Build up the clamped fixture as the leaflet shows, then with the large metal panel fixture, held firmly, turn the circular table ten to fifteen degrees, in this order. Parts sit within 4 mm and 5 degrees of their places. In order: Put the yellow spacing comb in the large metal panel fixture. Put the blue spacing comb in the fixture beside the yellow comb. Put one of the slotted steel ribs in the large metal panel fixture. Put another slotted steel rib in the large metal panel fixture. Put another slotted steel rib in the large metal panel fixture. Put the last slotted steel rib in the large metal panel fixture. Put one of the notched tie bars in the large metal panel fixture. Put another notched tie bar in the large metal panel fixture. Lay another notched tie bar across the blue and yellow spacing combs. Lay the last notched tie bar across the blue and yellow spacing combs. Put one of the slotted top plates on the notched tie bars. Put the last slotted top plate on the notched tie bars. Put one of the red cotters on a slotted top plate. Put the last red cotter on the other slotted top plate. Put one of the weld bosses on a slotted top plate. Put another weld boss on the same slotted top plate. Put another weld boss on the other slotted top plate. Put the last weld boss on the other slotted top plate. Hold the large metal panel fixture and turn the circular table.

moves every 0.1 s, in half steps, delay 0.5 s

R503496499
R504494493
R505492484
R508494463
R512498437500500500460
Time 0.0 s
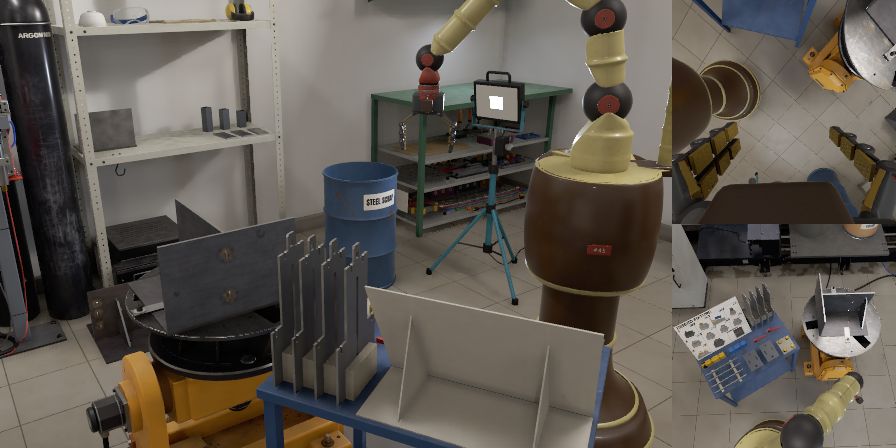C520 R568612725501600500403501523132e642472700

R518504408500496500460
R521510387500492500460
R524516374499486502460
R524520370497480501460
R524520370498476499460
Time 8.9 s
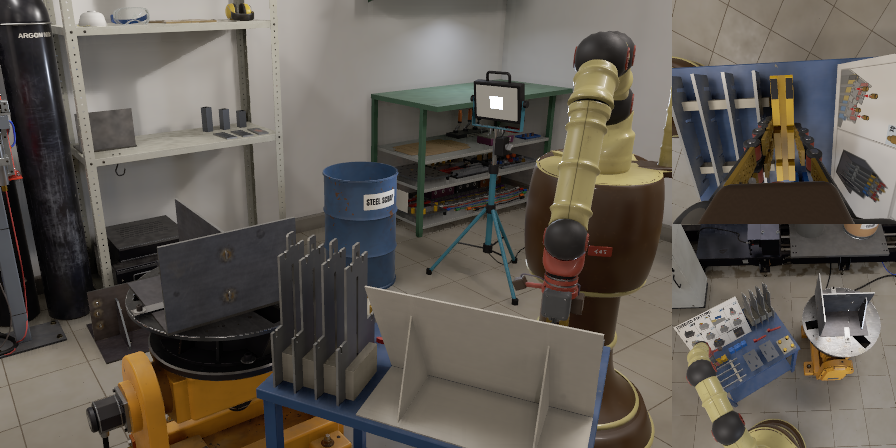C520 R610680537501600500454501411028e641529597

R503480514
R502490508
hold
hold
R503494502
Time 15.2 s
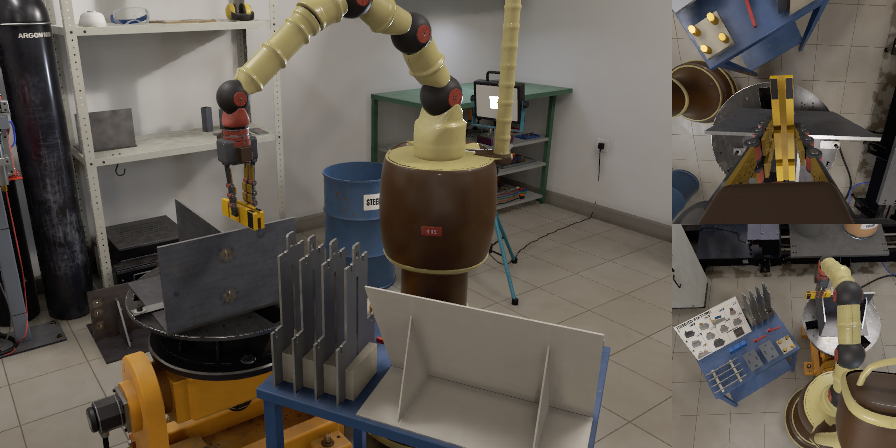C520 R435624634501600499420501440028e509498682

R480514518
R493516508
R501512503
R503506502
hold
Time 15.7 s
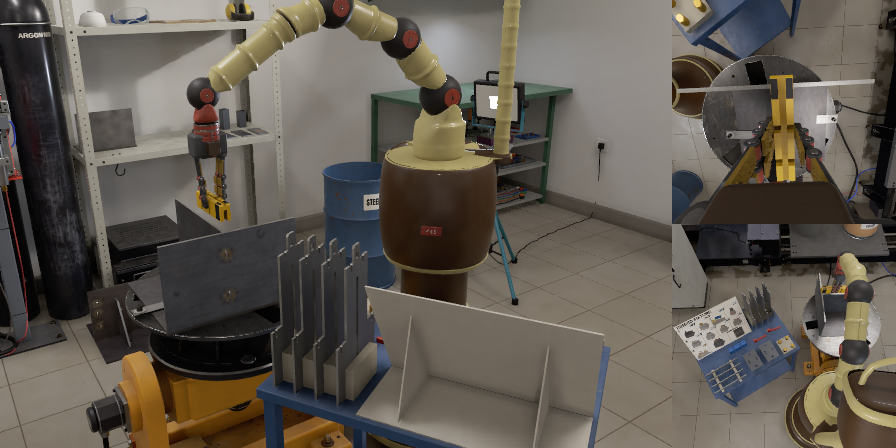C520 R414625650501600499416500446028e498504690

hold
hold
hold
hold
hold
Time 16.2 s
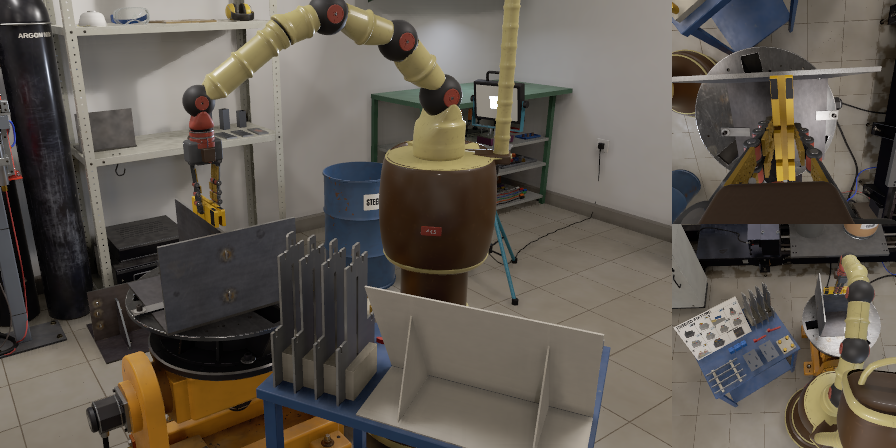C520 R411630653500600499416500446028e495508690

R503494502
R506498501
R508500502502500501500
R510502503
R508502502
R506502501501498498500
R502502501
R502504501500500500500
R502504501
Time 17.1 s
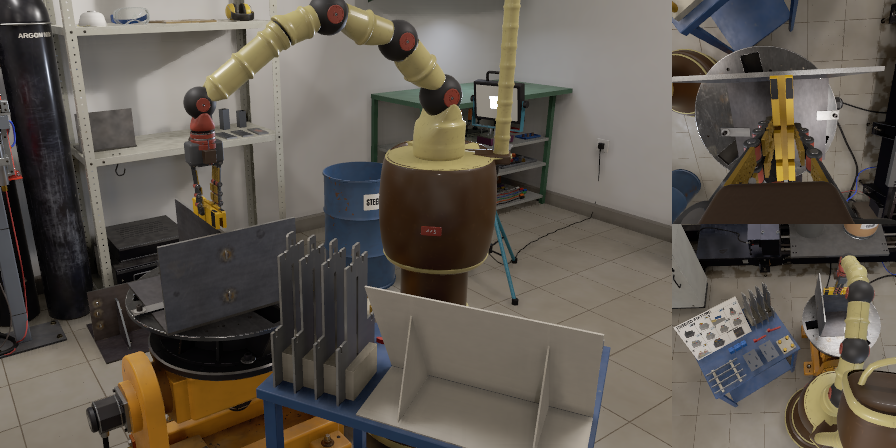C520 R412631653500600500416500446028e496508690

R503502502
R502502501
R502504501
R503504499
R504504500
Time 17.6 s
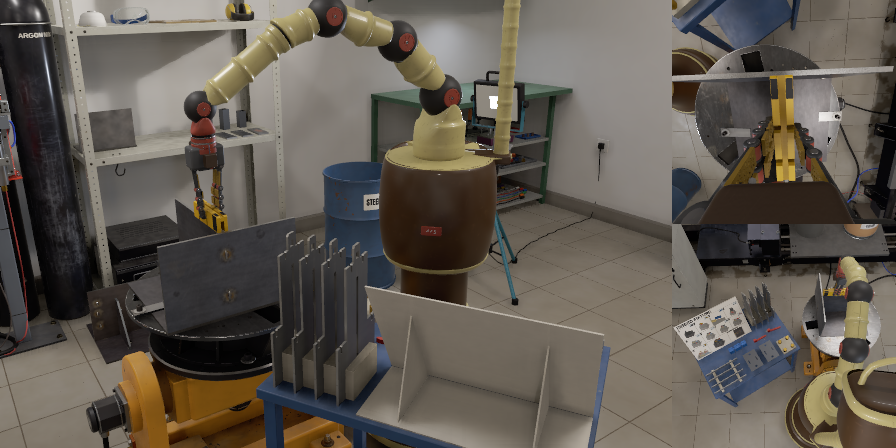C520 R412634653501600500416501446028e495509690

R504506500
R504506500
R503504499
R503504499
R503504502
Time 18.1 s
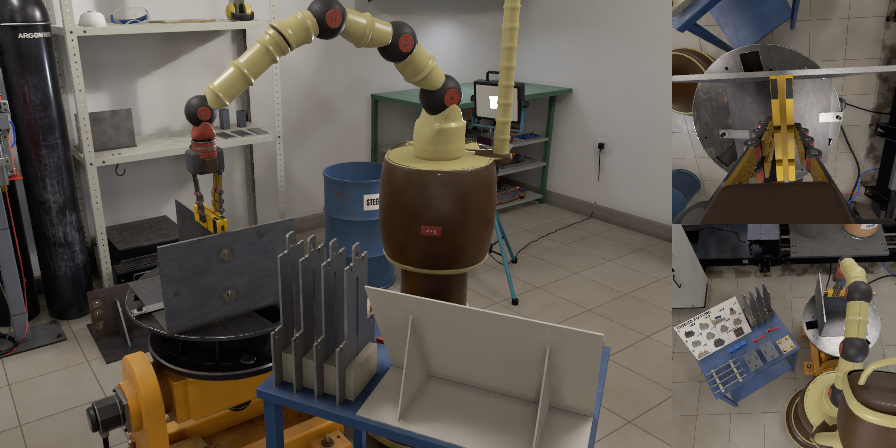C520 R412636653501600500416501446028e494511689

R503502502
R503502502
R504502500
R504500500
hold
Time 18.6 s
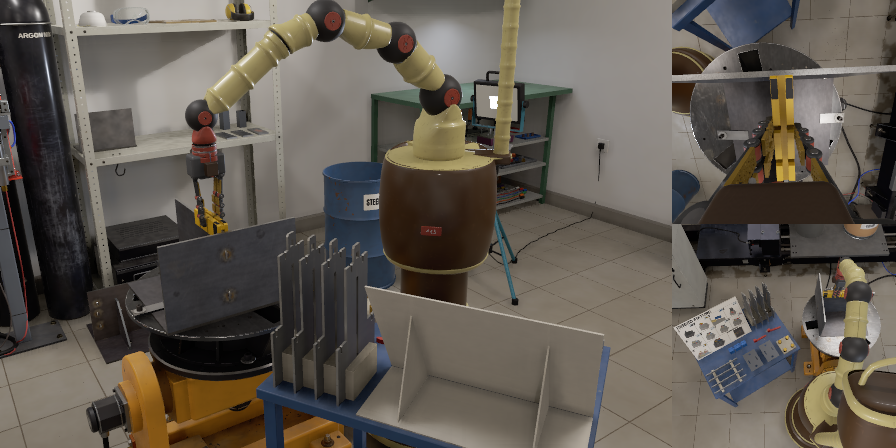C520 R412639653501600500416501446028e494512689

hold
R503498499500500500518
hold
hold
hold
R502498504
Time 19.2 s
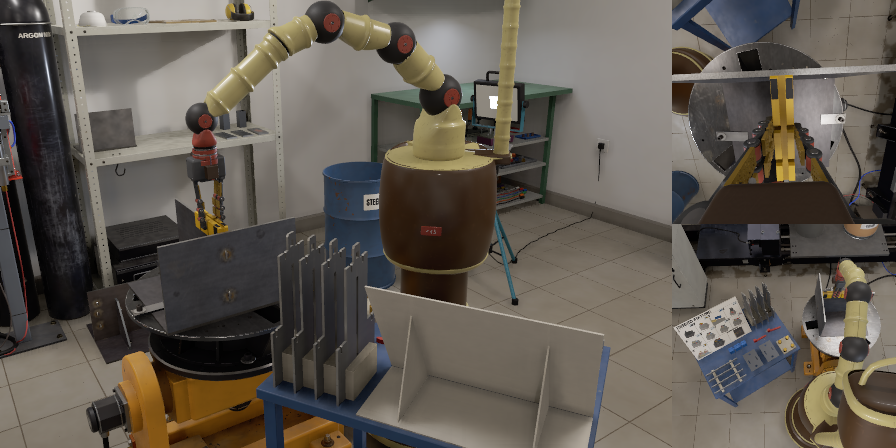C520 R412641653501600500416501446028e493513689

hold
hold
hold
hold
hold
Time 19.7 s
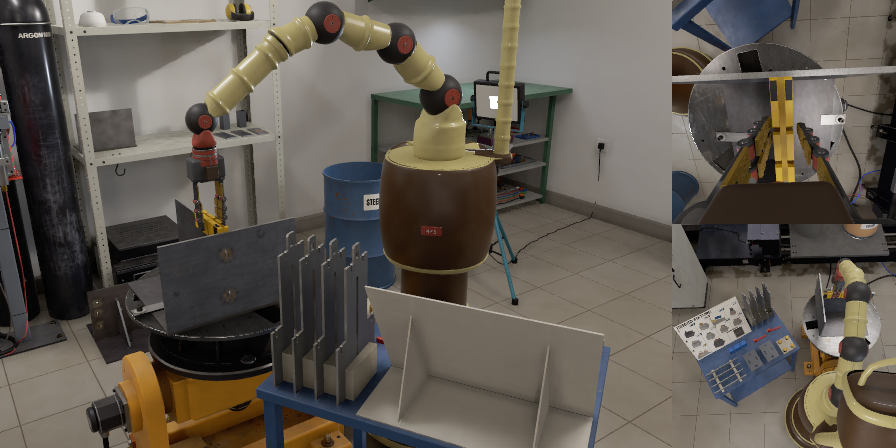C520 R412641652501600500416501446045e493514688

R503484502
R503472502
R504454500
R508448498
R524448484
R545458468
R572468450
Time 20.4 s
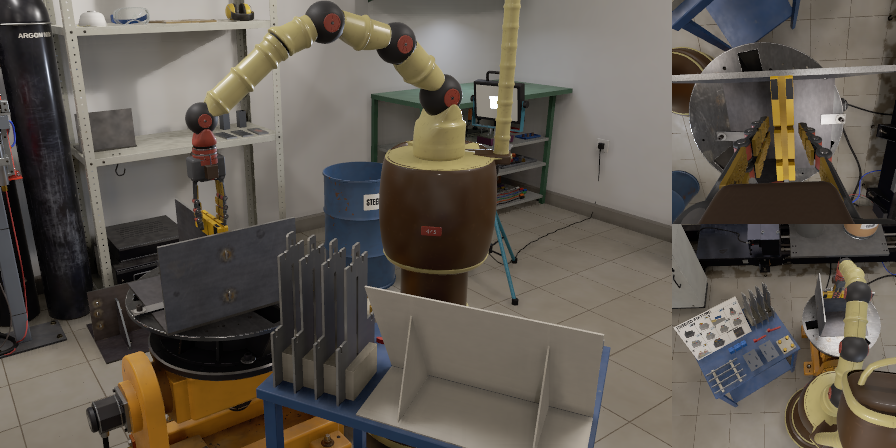C520 R412640653501600500416501446047e493513689

R591472433500498500500
R604476424500496500500
R607482422500492500500
R607488422498490499500
R607494422499488497500
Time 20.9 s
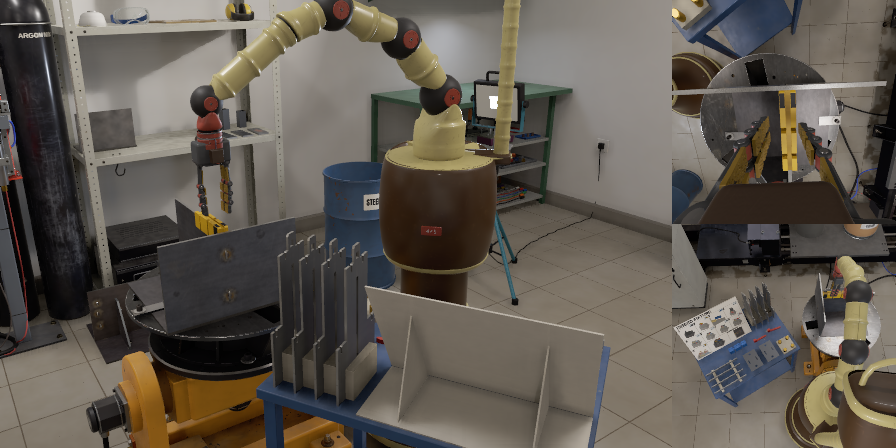C520 R419629648500600500416500446047e499505688

R606498421499488497500
R608506420498488499500
R607512422498486499500
R609518423501486498500
R605524423498486499500
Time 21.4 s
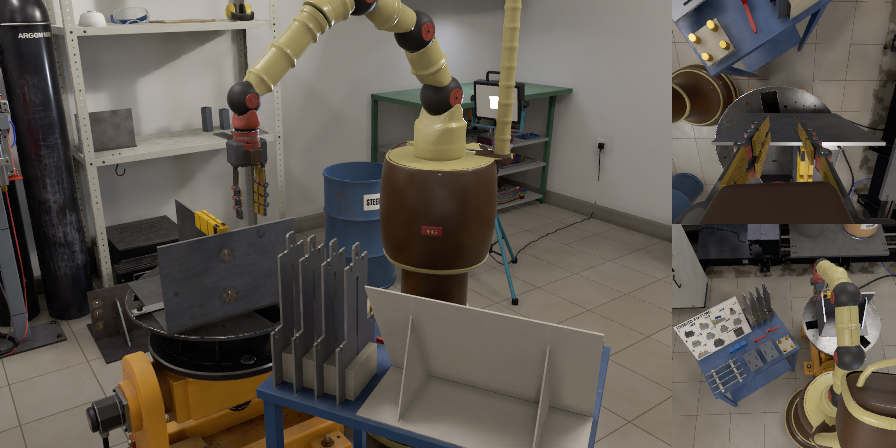C520 R446625627500600500419500441047e514496680

R605530423498486499500
R605534425498486499500
R606538428498486499500
R608542432498486499500
R607540434498486499500
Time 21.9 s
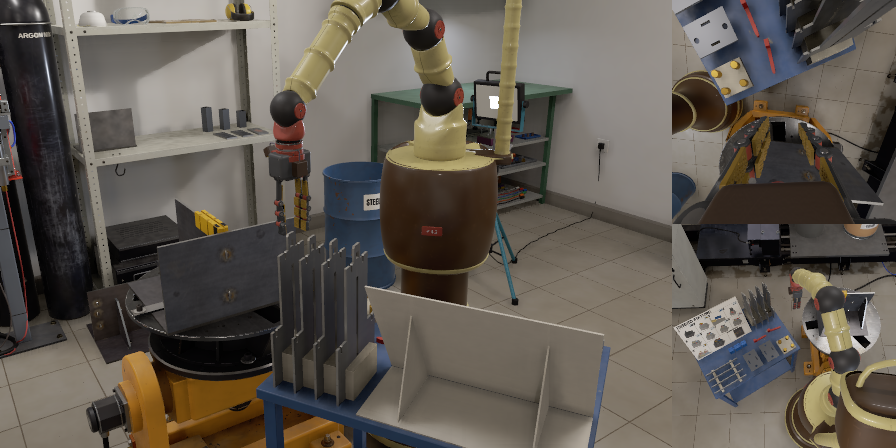C520 R473629606500600501427500431047e527494670

R608540436498486499500
R609544439498486499500
R610546440498486499500
R612546441498486499500
R612546446498488499500
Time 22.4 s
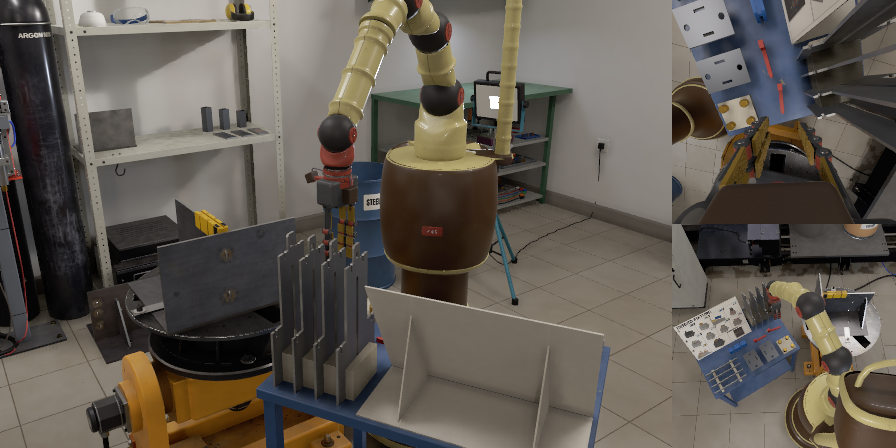C520 R501639586500600501437500423047e538499656

R609546446498488499500
R609548446497488498500
R608550448497490498500
R598546454498494499500
R585542460498496499500
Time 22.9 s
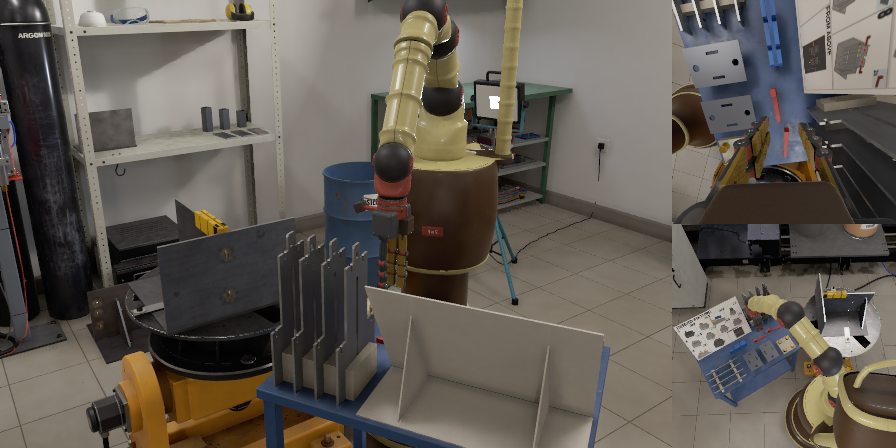C520 R530652569500600501447500415047e551508643

R566534467
R548528478
R529520487
R516514493
R504506498
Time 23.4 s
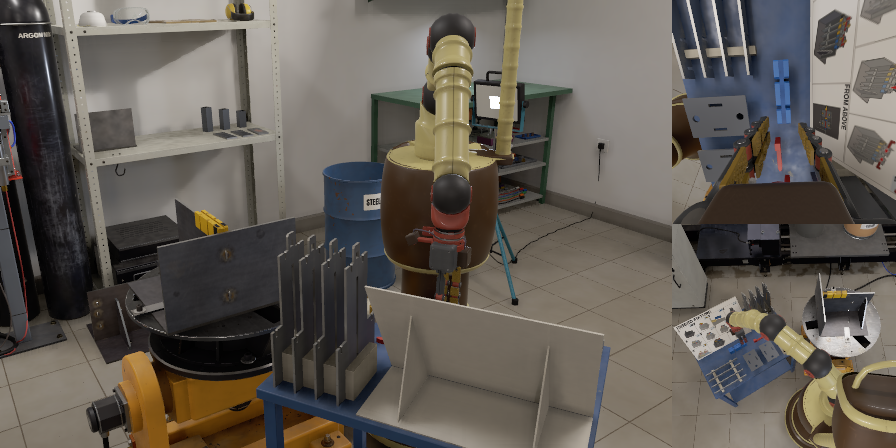C520 R557665556499600501454500411047e566520632

hold
hold
hold
hold
hold
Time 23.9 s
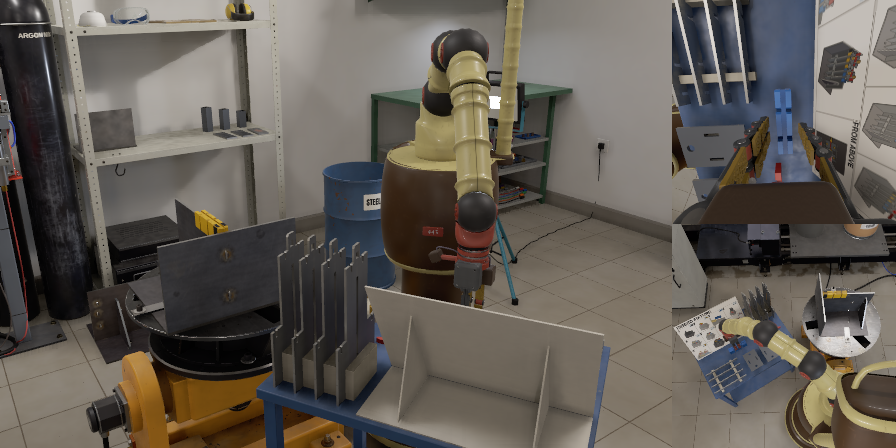C520 R567672551500600500454500411047e573529627

R496498502
R493498503
hold
hold
hold
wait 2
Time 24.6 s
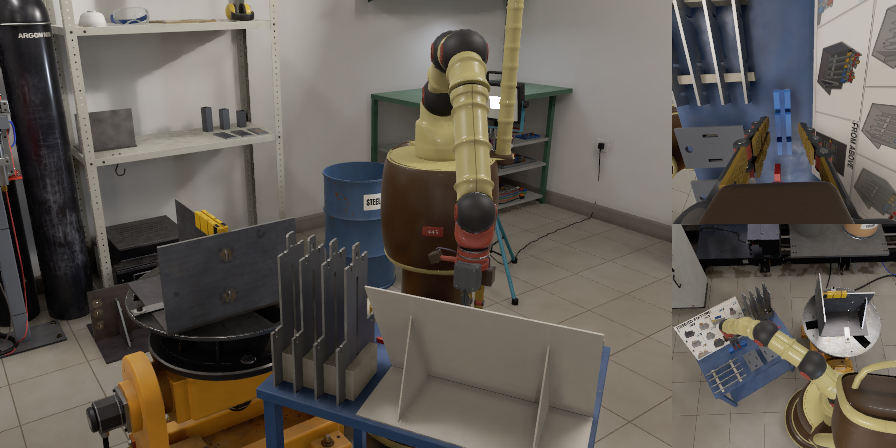C520 R567672551500600500454500411047e572529627

hold
R500504504
R500512504
R500524504
R498532503
R498536503
R498534503
R499524502
R499514502
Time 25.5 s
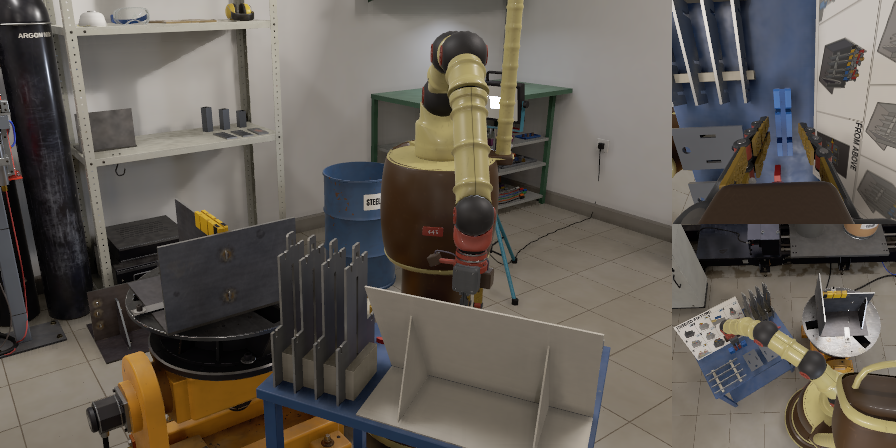C520 R567674551500600500454500411047e572530627

hold
hold
R499496502
R501496503500500500460
R499496502500500500460
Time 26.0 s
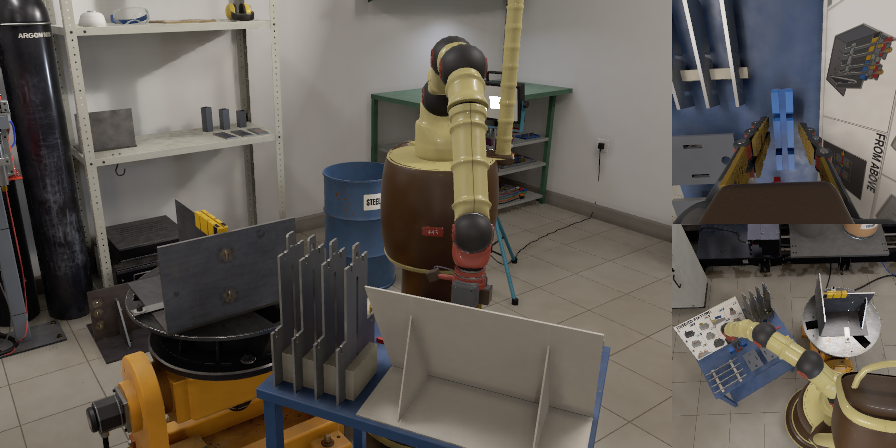C520 R566683551500600500454500411047e572537625

R499496502500500500460
hold
hold
R499496502500500500460
R499496502500500500462
hold
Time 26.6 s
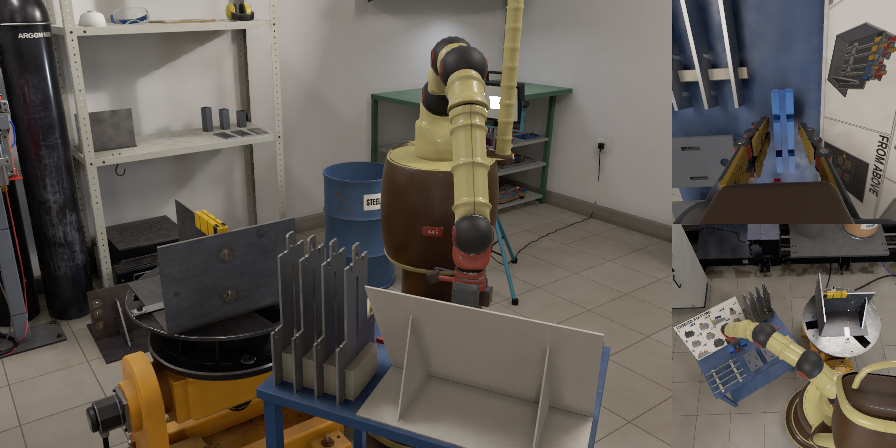C520 R567684551500600500454500411047e572538624

hold
hold
R499494502
R498484503
R498474503
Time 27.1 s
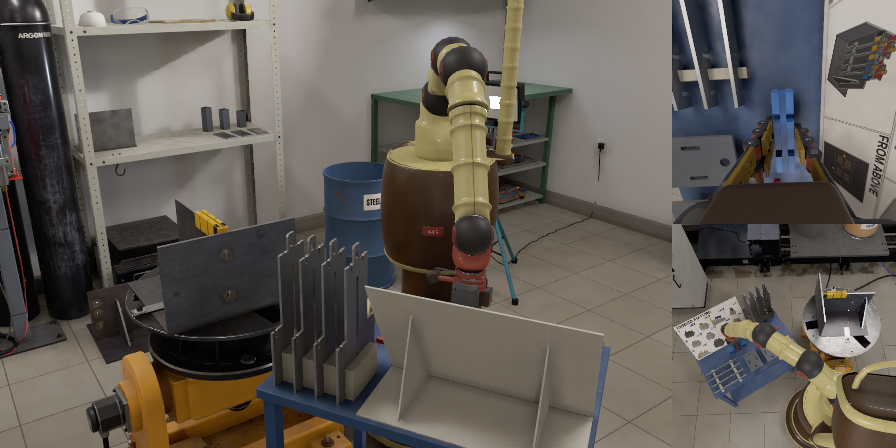C520 R567684551500600500454500411029e572538624

R499468502
R499472502
R500480500
hold
hold
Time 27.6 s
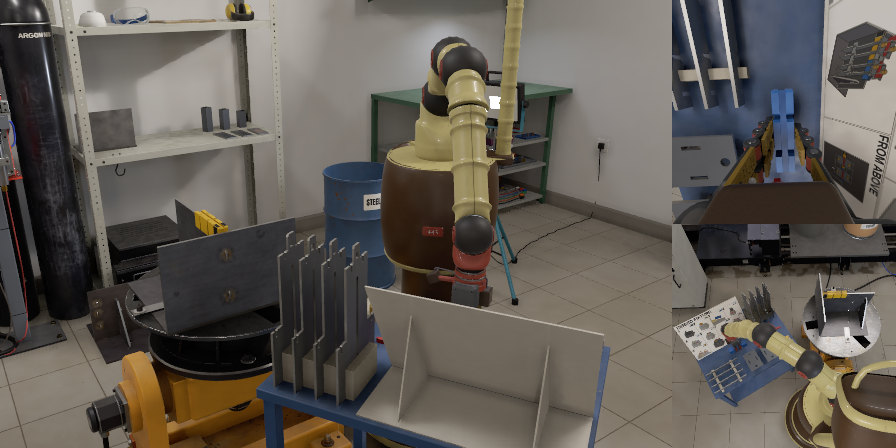C520 R567683551500600500454500411028e572537625

hold
R498482503
R498468503
R499450502
R498440503
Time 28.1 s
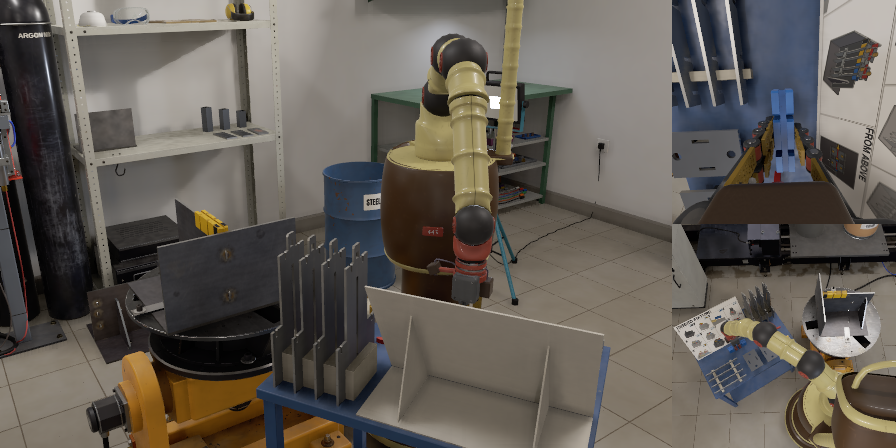C520 R567679551500600500454500411028e572534626

R496442502
R490452508
R474460524
R452460537
R430456554500502500500
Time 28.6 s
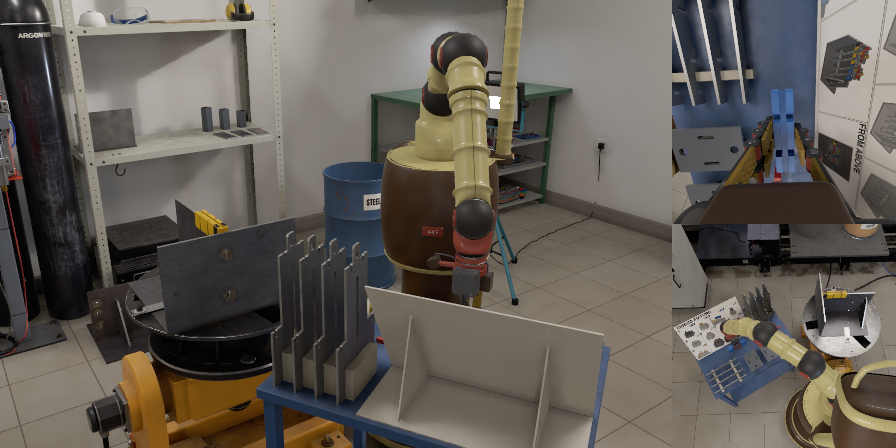C520 R567674551500600500454500411028e572530627

R414452565500504500500
R405452573500506500500
R399454575502508501500
R398454577503510499500
R398456577503510499500
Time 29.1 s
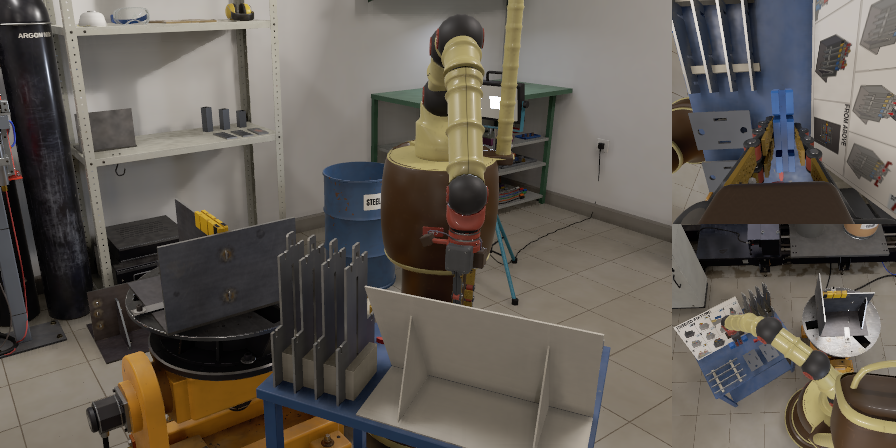C520 R561663555500600500454500411028e569520632

R398456577502510501500
R397456578502510501500
R397456578502512501500
R395458577502512501500
R396458576502510501500
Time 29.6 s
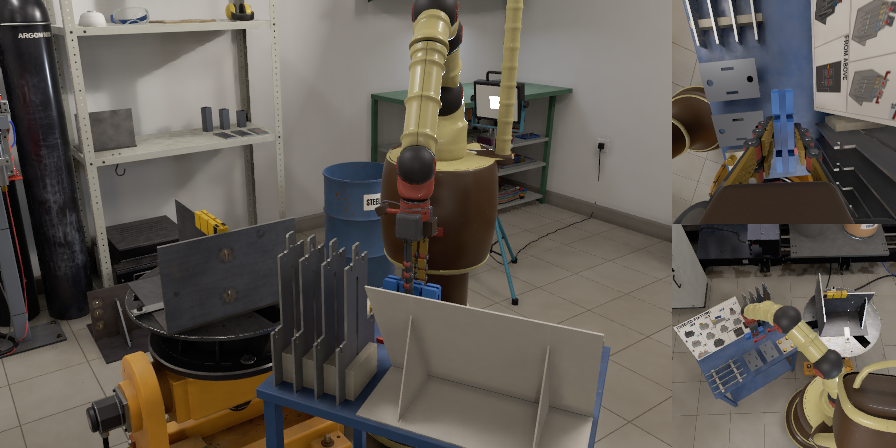C520 R537651574500600499449500414028e556505645

R396458576502510501500
R398458577503512502500
R398458577503512502500
R395458575501510503500
R396458573501510503500
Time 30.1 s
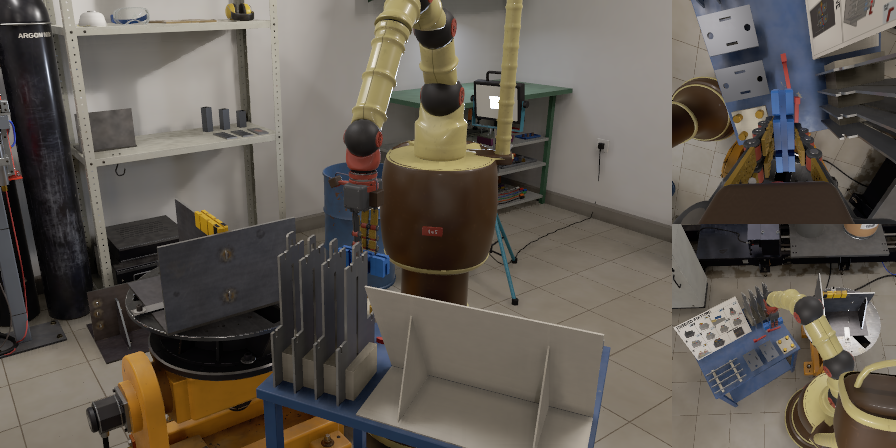C520 R510641594501600499441500420028e544495660

R396460573502512501500
R392462571502512501500
R391468572502512501500
R393472573501510503500
R394476576501510503500
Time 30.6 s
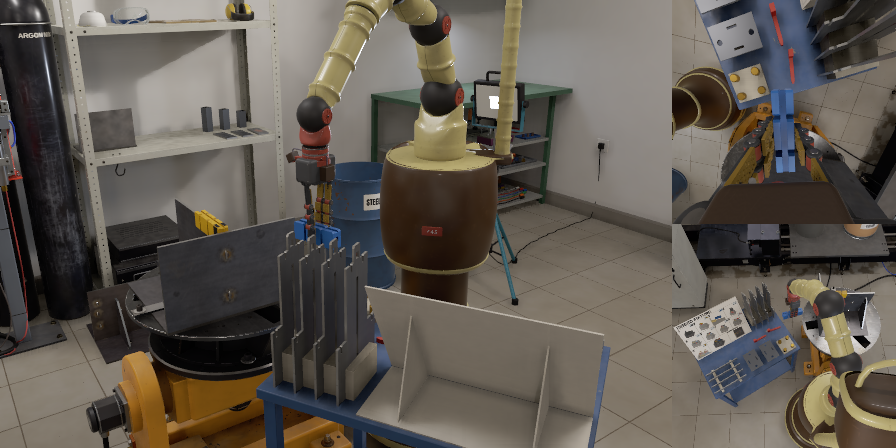C520 R483631614501600500433500426028e533490673

R394480579502512501500
R396486580502512501500
R396488580501510503500
R399490584501510503500
R399492584501510503500
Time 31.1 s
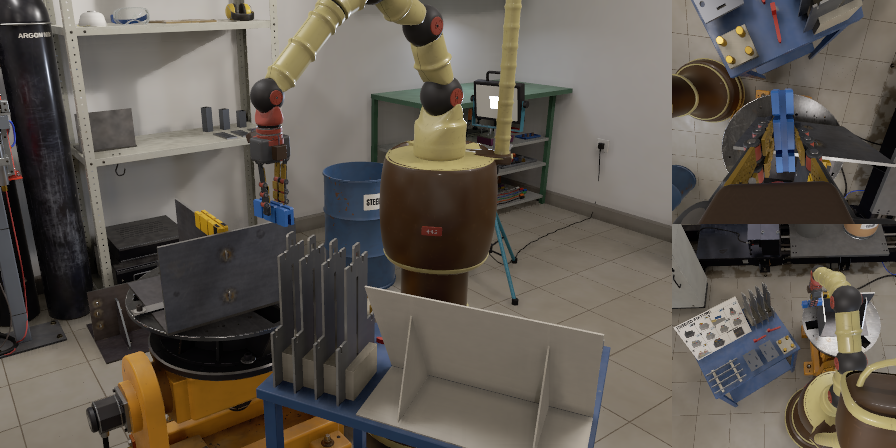C520 R455623633501600500426500433028e521489684

R400496585501510503500
R401498583501508503500
R404498578501506503500
R415500572502504501500
R428504562
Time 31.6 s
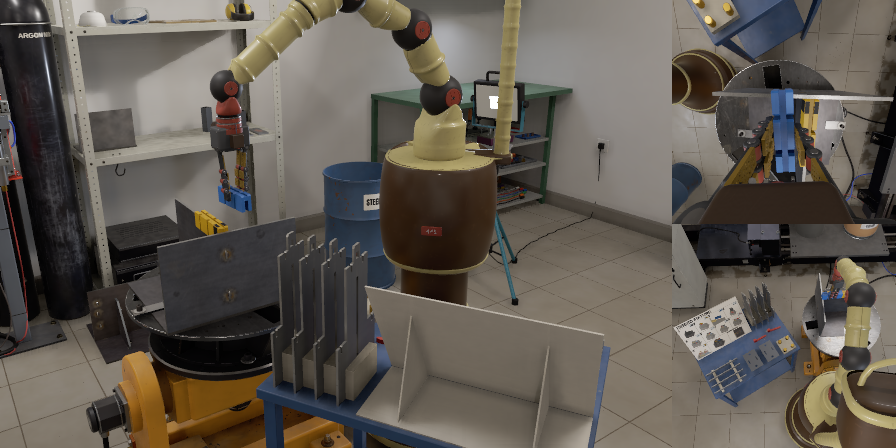C520 R427621654501600500420500440028e508495693

R442506549
R461512535
R478514522
R492516509
R499514502499500502500
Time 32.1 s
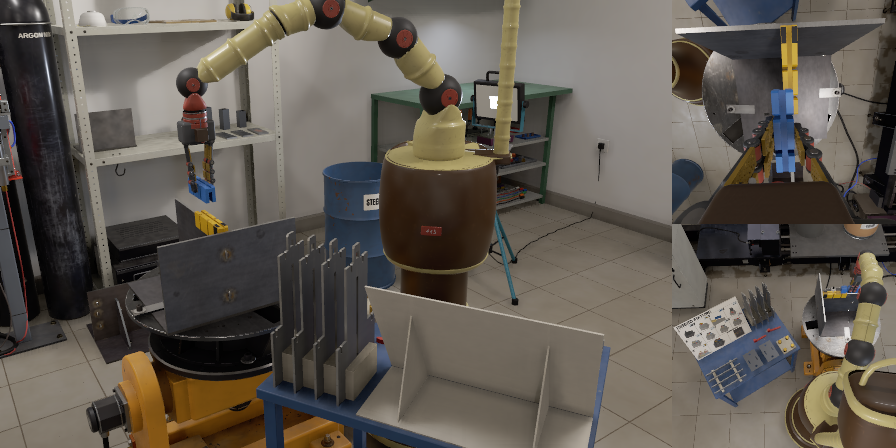C520 R401621675501600500416501446028e493506702

hold
hold
R503494502
hold
hold
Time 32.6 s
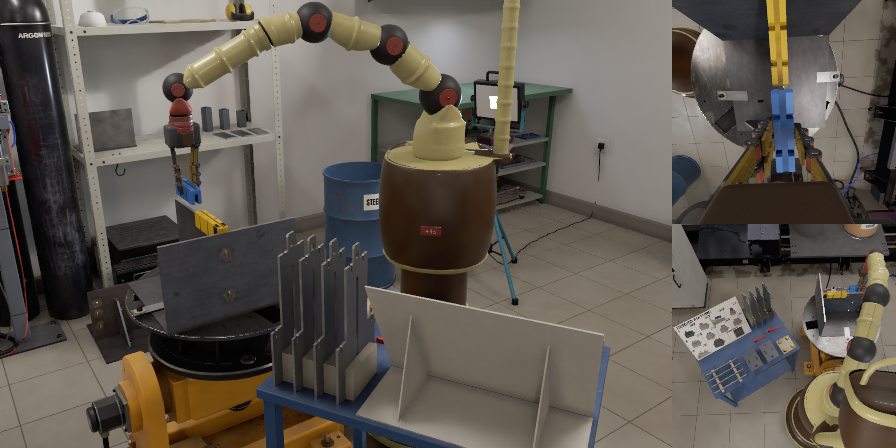C520 R391626684500600500416501446028e486514705

hold
R504494500
R507492500
hold
hold
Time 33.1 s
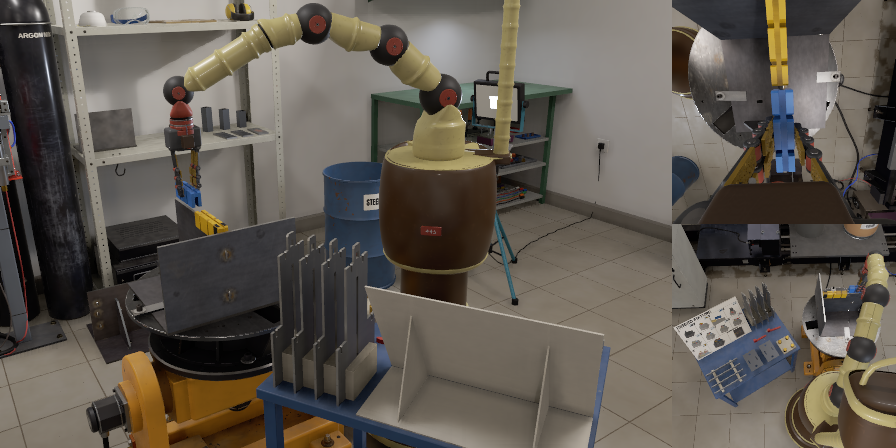C520 R391628684500600500416500446028e486515705

hold
hold
hold
hold
hold
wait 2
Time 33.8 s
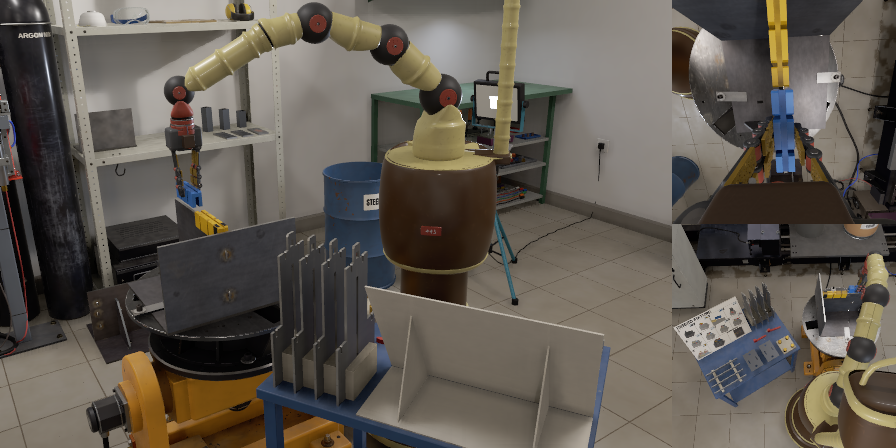C520 R392628683500600500416500446028e486514705

R503496502
R505500503
R506504501
R506504501
R506504501
R503504502
R503504502
R503506502
R503506502
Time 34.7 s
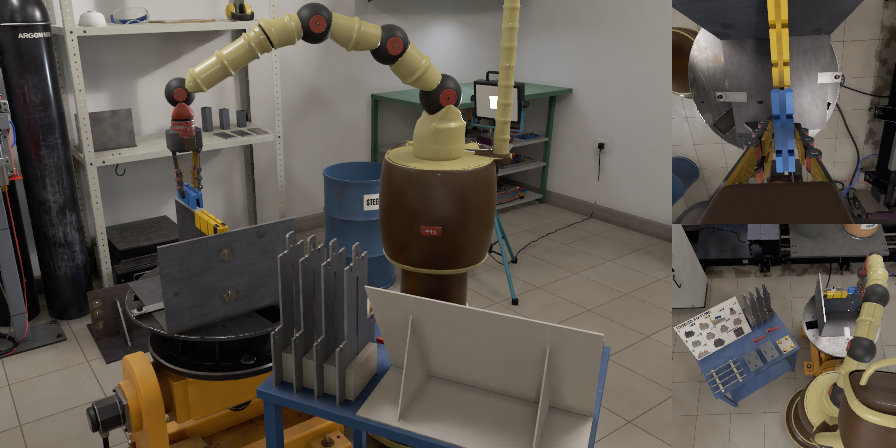C520 R392629684500600500416500446028e486514705

R502506501
R502506501
R503508502
R503506502
R504504500
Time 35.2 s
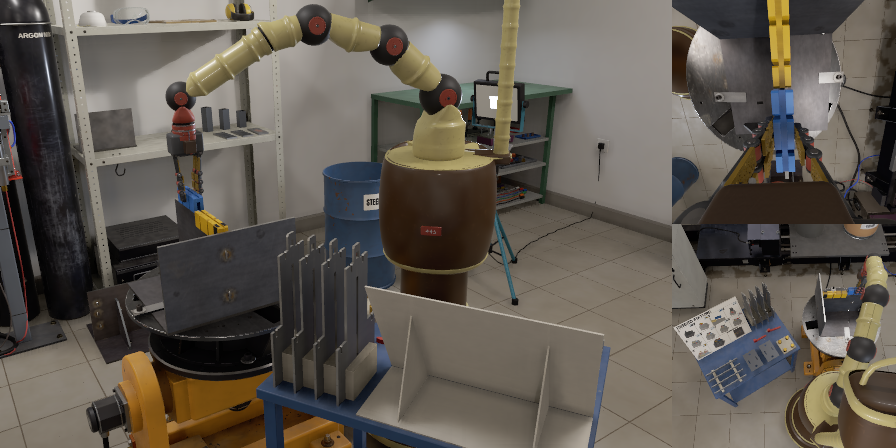C520 R393632684500600500416500446028e486515705

R503504499
R503504499
R502504501
R503502502
R504504500
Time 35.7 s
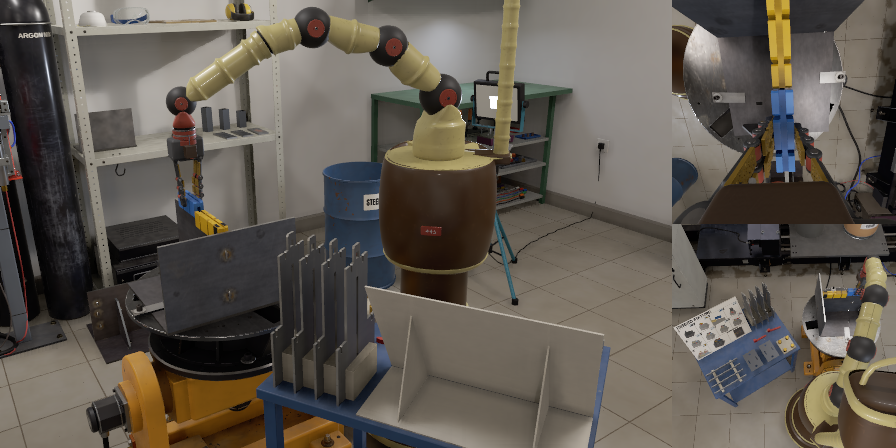C520 R392635684500600500416500446028e485517705

R504504500
R503504499
R502504501
R502504501
R504504500
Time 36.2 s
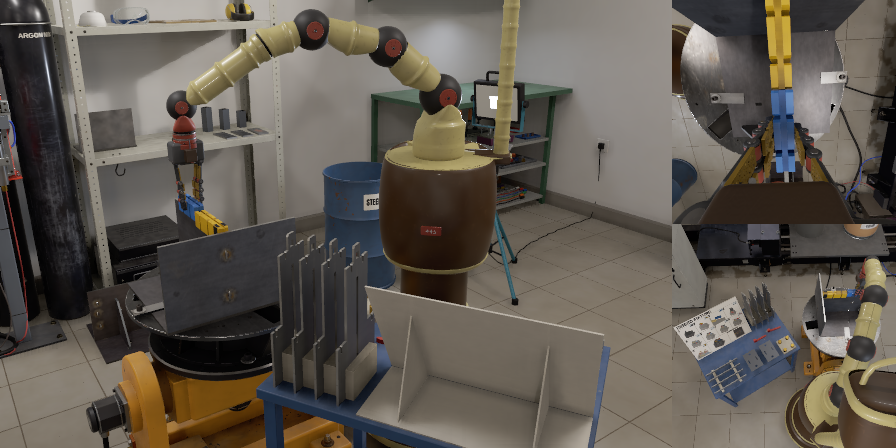C520 R393638683500600500416500446028e484519705

R504502500
hold
hold
hold
R504496500502500501518
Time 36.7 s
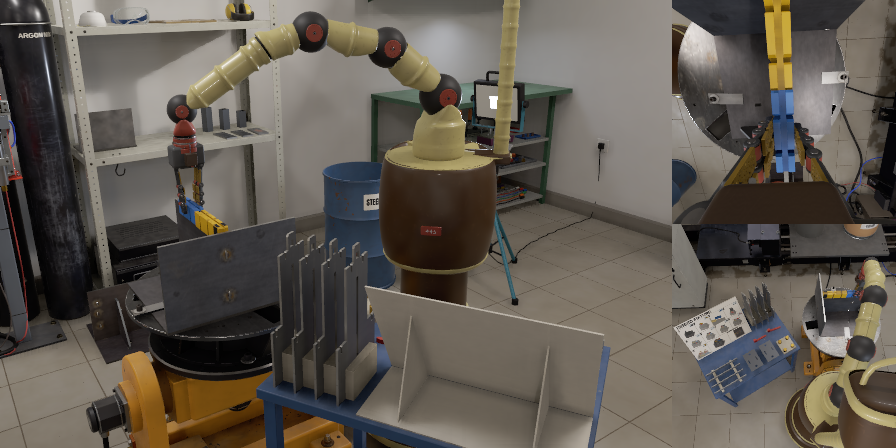C520 R393640683500600500416500446028e483520704

hold
R504496500500500500500
hold
hold
hold
hold
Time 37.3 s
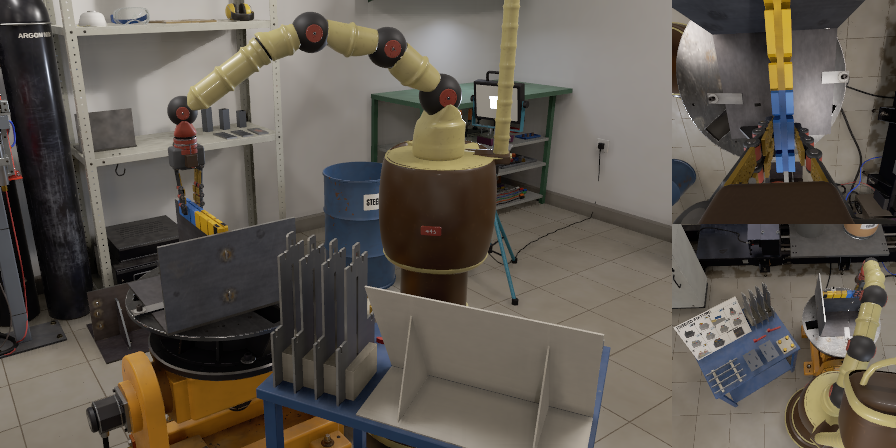C520 R393641683500600501416500446028e483520704

hold
hold
hold
R502486501
R502474501
R503458502
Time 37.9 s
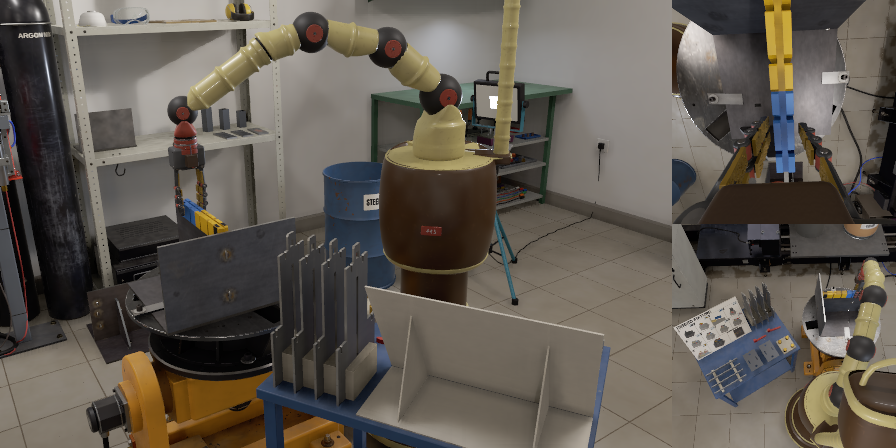C520 R393641683500600500416500446047e483520704

R505448499
R513442482
R524444463500502500477
R536440440500506500500
R544432423500512500500
R550426413500518500500
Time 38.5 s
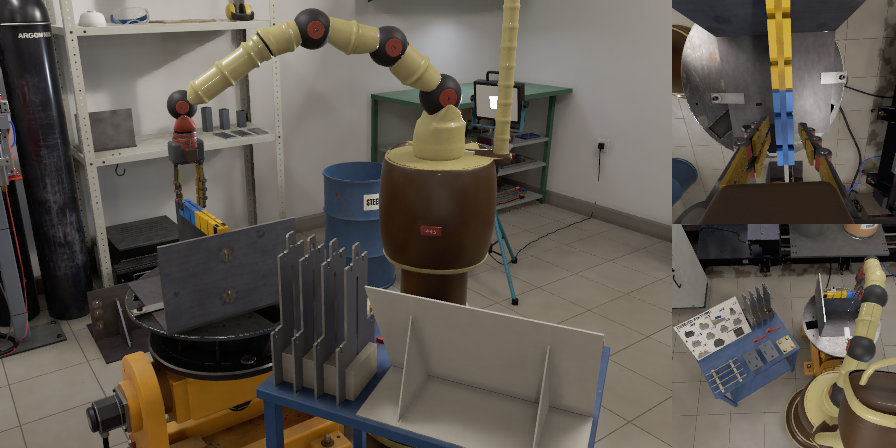C520 R393636683500600500416500446047e484518704

R554428406499522497500
R554432402498526499500
R556440398498530499500
R558448395498530499500
R561456394499530497500
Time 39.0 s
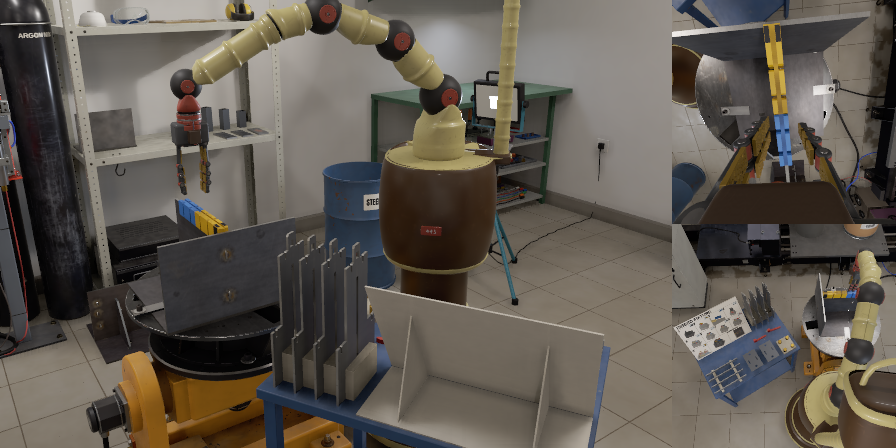C520 R400620669499600501413499451044e492508699

R560464392498530499500
R561470390498530499500
R566478390498530499500
R570482391498530499500
R574488393498530499500
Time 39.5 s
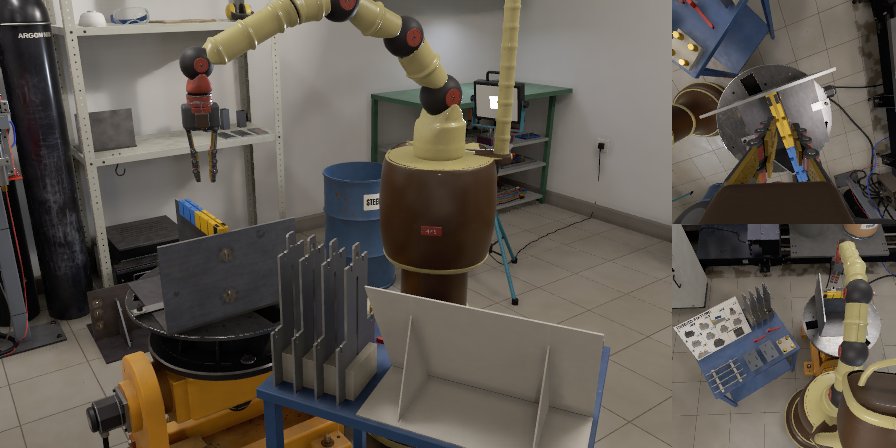C520 R414605641499600501403499475024e502500688

R575490394498530499500
R576494396498530499500
R578496397497528501500
R579500398497528501500
R581500399498530499500
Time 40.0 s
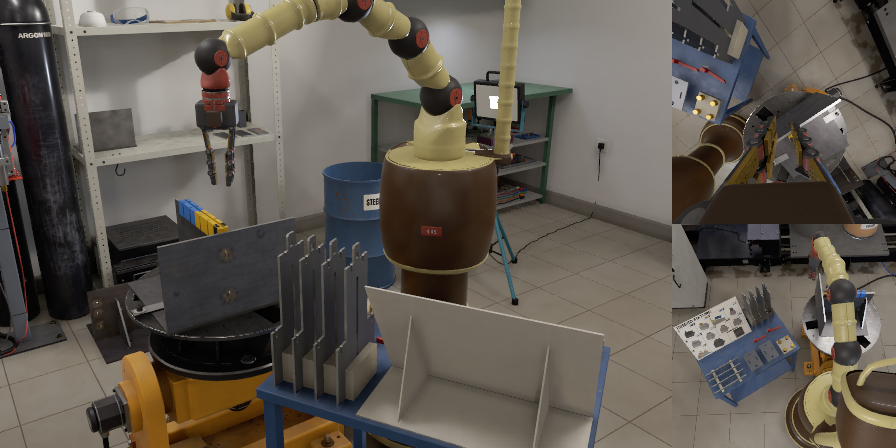C520 R431599612500600501400500503024e510499675

R582502402498528499500
R577504406498524499500
R571504417498516499500
R562504428497510501500
R551508442497506501500
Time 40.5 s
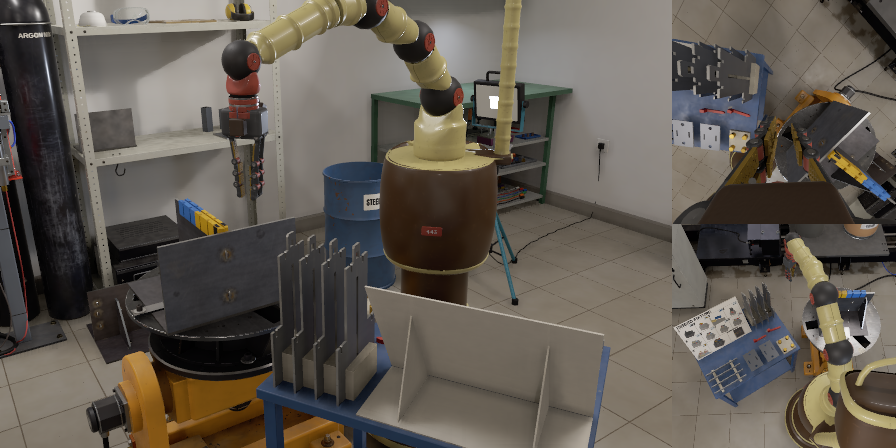C520 R451599583500600500404499529024e519503662

R540508456
R526508472
R515506486498500499500
R509504496
hold
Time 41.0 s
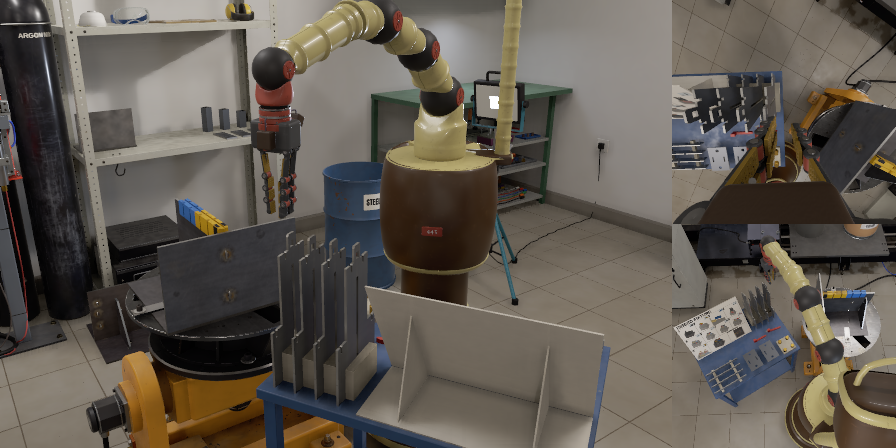C520 R468601560500600500411499545024e526511648

hold
hold
hold
hold
hold
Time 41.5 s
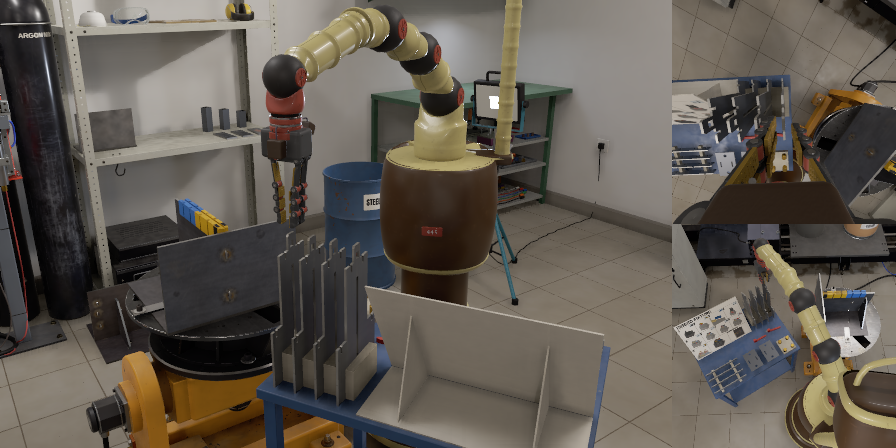C520 R473604554500600500411500546024e528515644

R502496504
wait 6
R503506502
R503516502
R503528502503500499500
R503532502
R503536502
R503534502
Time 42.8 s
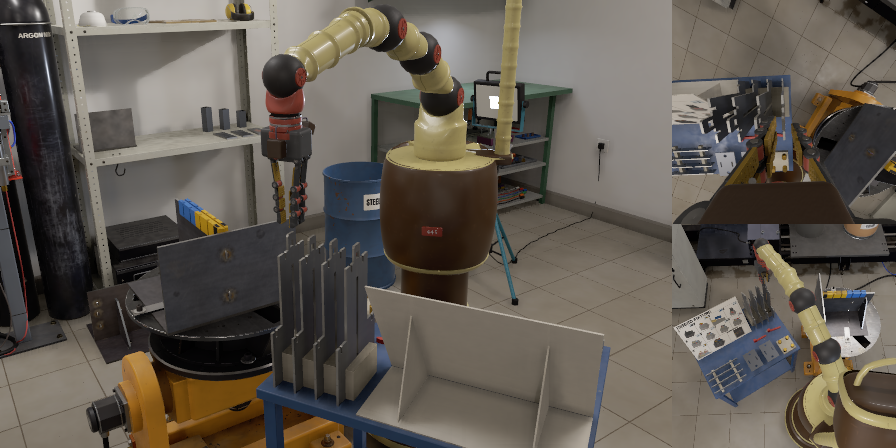C520 R473604554500600500411500546024e528515644

R503524502
R503516502
hold
hold
R502496504
